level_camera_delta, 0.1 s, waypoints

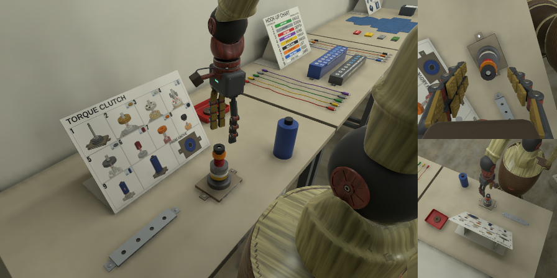R 36 429 619, -1 100 0, 45 1 -89, 69. Base. Camera 638, -1 60 80, 100 2 0

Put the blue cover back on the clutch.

R530492519500470500518 B501500500
